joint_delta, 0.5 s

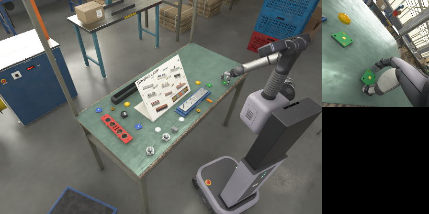R joints 117 48 31 104 -130 -33 85, 543 -216 825, 0 0 -100, 100 -3 0, 53, tips 13 7 105, 20 72 105, 5 72 105, -8 34 56. Torso joints 743. Base. Camera -393 819 1915, 61 -30 -74, -43 -90 1

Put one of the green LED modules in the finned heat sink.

R469497509482473508518500t500500500i500500500m500501500r500500500
